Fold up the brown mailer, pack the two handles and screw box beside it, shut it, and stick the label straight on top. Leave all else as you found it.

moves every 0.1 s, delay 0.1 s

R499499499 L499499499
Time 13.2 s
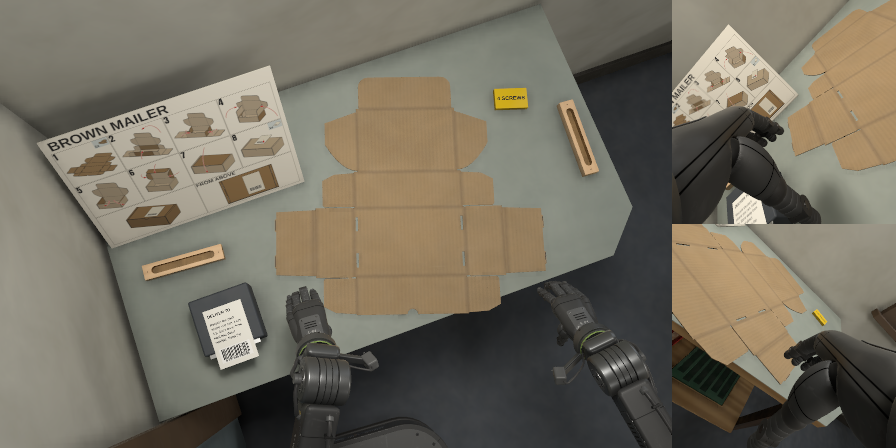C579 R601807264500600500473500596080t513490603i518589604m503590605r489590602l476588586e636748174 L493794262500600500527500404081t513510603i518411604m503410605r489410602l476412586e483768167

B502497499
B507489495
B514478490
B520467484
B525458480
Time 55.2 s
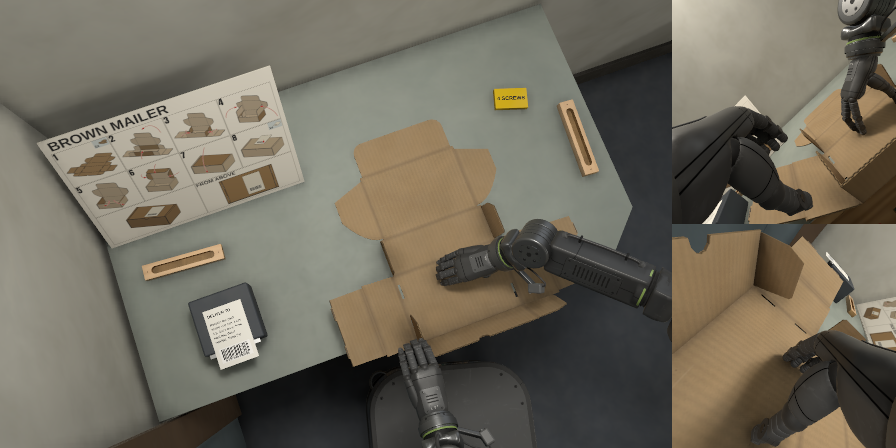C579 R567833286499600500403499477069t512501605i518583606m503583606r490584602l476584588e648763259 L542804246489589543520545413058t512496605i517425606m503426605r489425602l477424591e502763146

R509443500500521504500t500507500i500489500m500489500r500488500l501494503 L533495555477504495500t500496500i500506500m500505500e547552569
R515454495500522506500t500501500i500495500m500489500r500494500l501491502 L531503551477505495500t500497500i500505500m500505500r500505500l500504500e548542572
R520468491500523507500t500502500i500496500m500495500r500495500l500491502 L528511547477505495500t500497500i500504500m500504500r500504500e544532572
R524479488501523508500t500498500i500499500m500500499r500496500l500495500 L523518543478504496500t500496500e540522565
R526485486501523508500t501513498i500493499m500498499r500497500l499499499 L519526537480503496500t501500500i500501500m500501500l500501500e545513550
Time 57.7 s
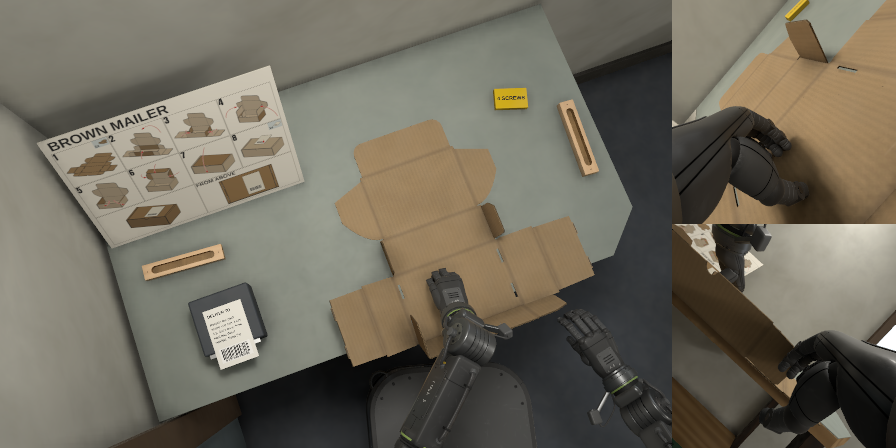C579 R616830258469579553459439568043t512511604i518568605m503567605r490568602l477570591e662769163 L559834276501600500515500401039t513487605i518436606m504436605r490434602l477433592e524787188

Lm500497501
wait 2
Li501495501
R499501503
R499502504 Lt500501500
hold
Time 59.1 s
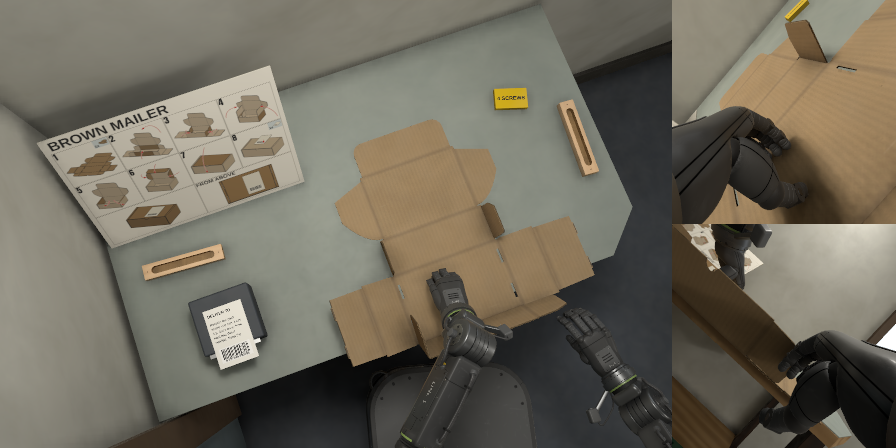C579 R616831258469579552459439568043t512511604i518568605m503567605r490568602l477570591e661770164 L559834276501600500515500401040t513487604i518436605m503435605r490434602l477433592e524787188

R494505522500501500500
R491494535496501498500
R486488541494501497500 L499511499
R481489538494500497500 Li501493500
R474490530494500497500
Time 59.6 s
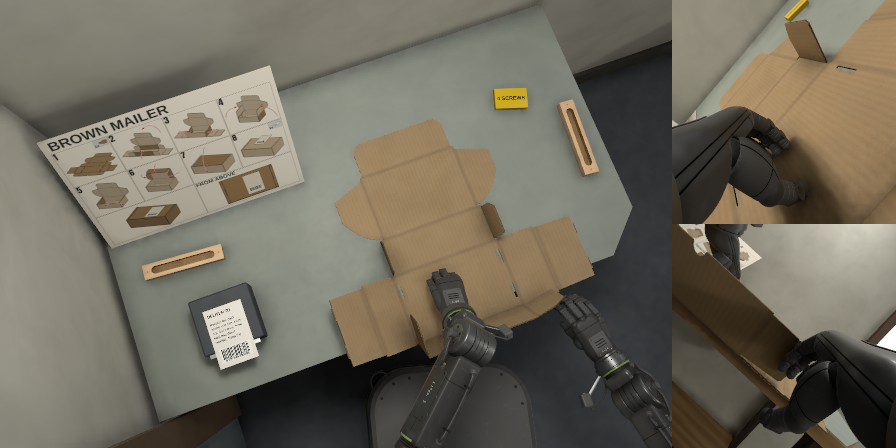C579 R613831268470581551460441570043t512511604i518568605m503566605r490568602l477570591e663774174 L559834276501600500515500401039t513487605i518435606m504435605r490434602l477433592e524787188

R470490523493500496500m500502501
R467487512491500495500
R468486503489500493500
R470485493487500493500
R474486487487500493500t500503500i501497500m500496499r500497500l500495500
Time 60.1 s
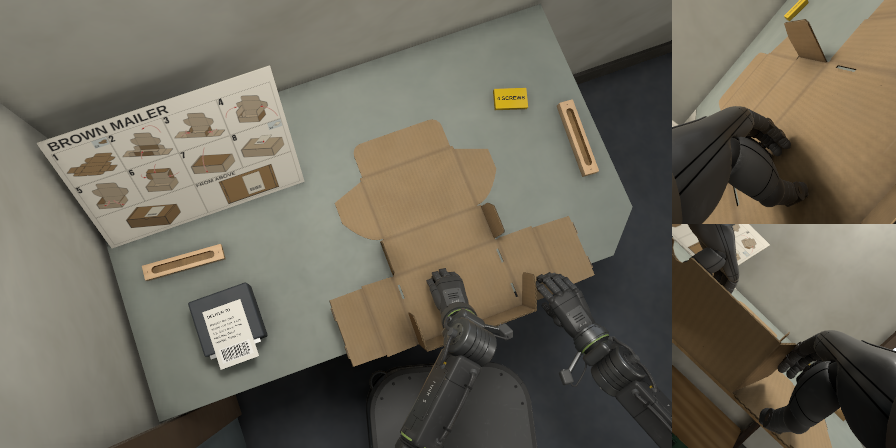C579 R602827275476587543457450575043t512511604i517566605m503568606r490568602l477570591e667777184 L559834276500600500515499401040t513487605i518435605m503434605r490434602l477433592e524787188

R479491486491499495500t500509500i500491500m500491499r500491500l500490500 Lm499497502
R483495489t500512500i500488500m500488500r500488500l500487500 Lt500500499
R485499493498499499500t500511500i500488500m500489500r500488500l500487500
R485500494t503498500i500489500m500488500r500488500l500492500 Li501493501
R486500495i500493500m500495500r500494500l500495500
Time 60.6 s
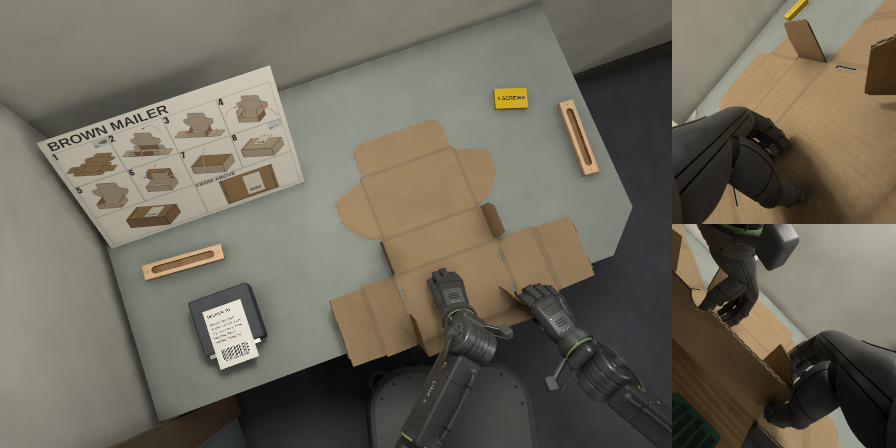C579 R594823269481593533454462580026t510517605i517557606m503557605r490556602l477556592e668777188 L559834276500600500515500401040t512487604i518435605m503435605r490434602l477433592e524787188

R487501495i500500499m500495500r500496500l500497500 Lt500500501
R490501497t500512498i500497498m500500499r500496500l500495500 Lm500496502
Rt501522495i500493497m500498498
R496501502t501521496i500492498
Ri500492498r500498500
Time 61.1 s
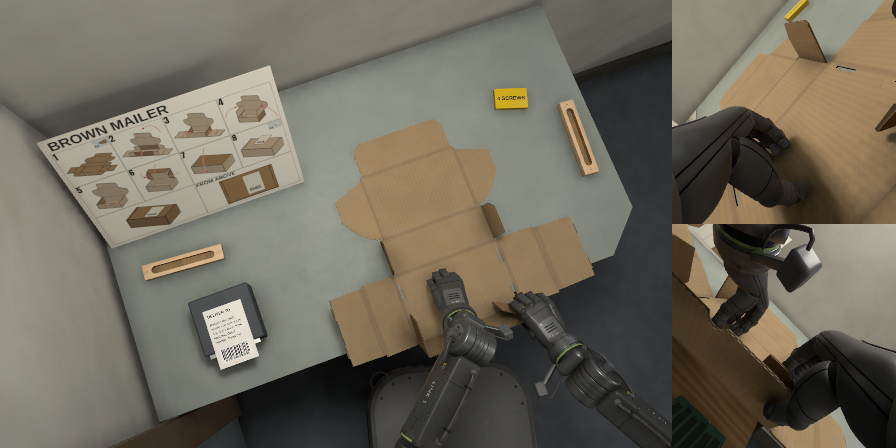C579 R590824267481593533454462580016t512521604i517550605m503549604r490547603l477548592e664778186 L559834276501600500515500401040t513486605i518434605m503434605r490434602l477433592e524787188

R497500503t501509498i500492498m500498500r500497500l500498500
Ri500491497m500497500 Lm500497502
R497500503t502511497i499490497m500497500 Lt500501500
Rt502515495i499489496m500497499 Li501494500
R497500503t503518493i499489495m500497499
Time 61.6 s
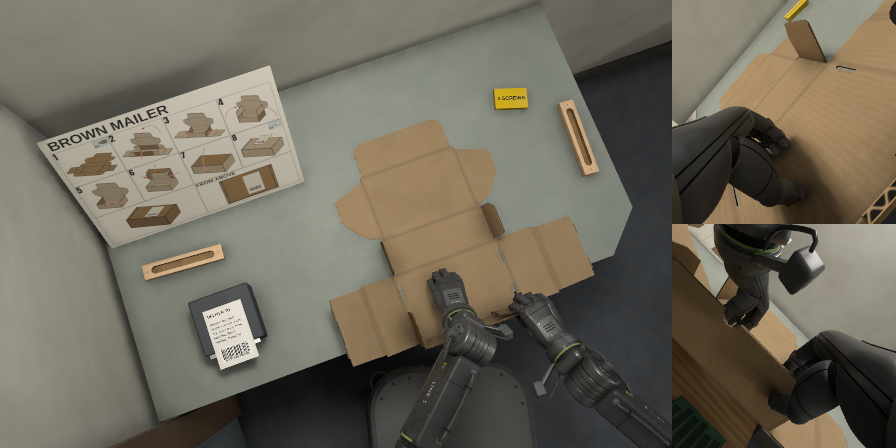C579 R589823267481593533454462580005t512528603i517545605m503546603r490544603l476546592e664779187 L559834276501600500515500401040t513486605i518434606m503434605r490434602l477433592e524787188

R497497503t502513495i500492496m500499499
R498485505t501503499i500497499m500501500
R501470506499500499500t500498500i501500500m500502501r500501500l500501500
R506457503494500497500t500499500i500501500m500503501r500502500l500502500
R510455500489499494500t499499500i500502500m500503501r500503500l500503500
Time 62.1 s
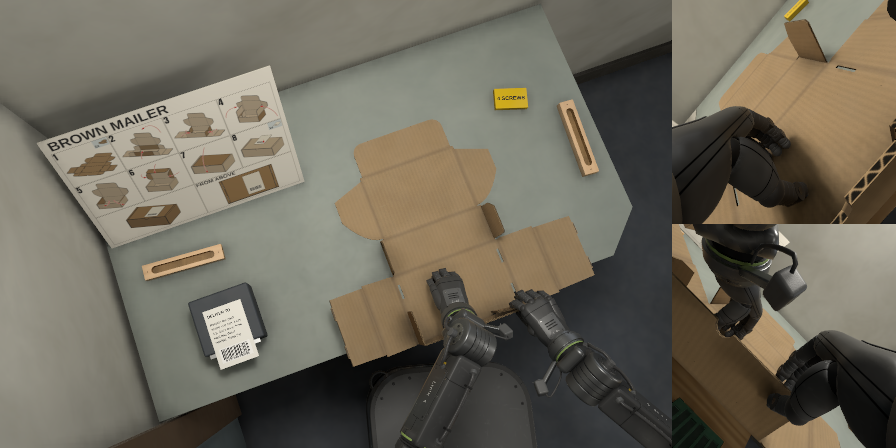C579 R589818269482593532454463581008t512525603i518546605m503546603r490544602l476546592e665779188 L559834276500600500515500401040t513487605i518434605m503435605r490434602l477433592e524787188

R508465503488493493500t500499500i500503500m500504500r500503500l500503500
R503479511490487493500t500493501i500510501m500509501r500510500l500508500 Li500495501
R498491521492481494500t501487501i500516500m500513501r500518500l501513501
R495498528494478495500i500515500m500514501l500514501
R494502532494477496500t501494500m500510501r500511500l500511500
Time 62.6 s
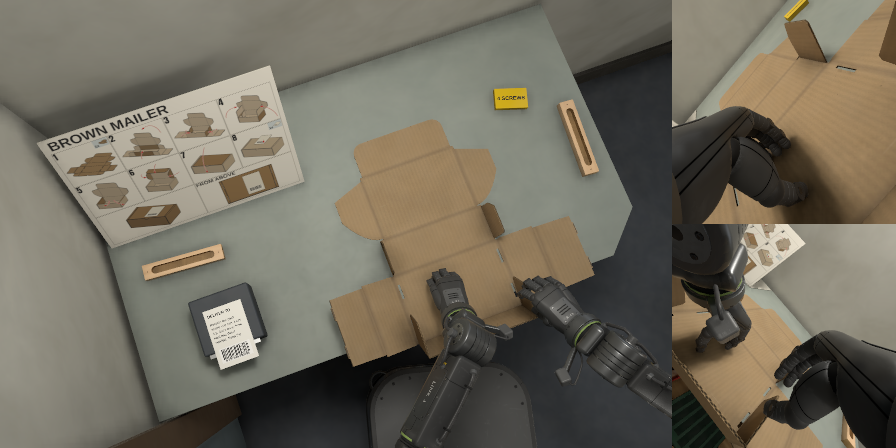C579 R591807271487598517440478577029t512517604i517559605m503558605r489559603l477558592e673776204 L559834276500600500515500401040t513487605i518434605m503435605r490434602l477433592e524787188

R493503533495477496500l500507499 Lm500496502
R493503534495477497500
R493503534495476497500
R493503535495476497500
R493504535495477497500
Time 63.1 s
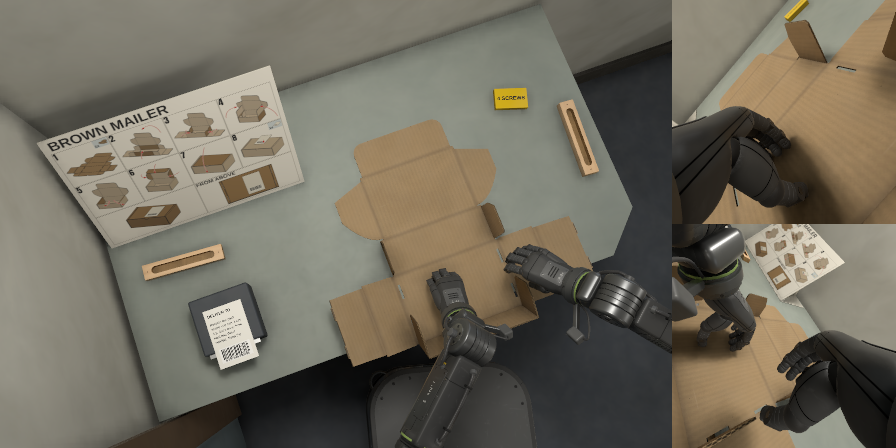C579 R588808284489599506417487554039t513513604i518565605m503565605r489566603l477567592e676770228 L559834276501600500515500401040t513487605i518435605m503435605r490434602l477433592e524787188

R493503534496477497500
R492503534496477497500 Lm500495502
R492503533496477497500
R492503533495477497500
R492503533495477497500 Li500494500
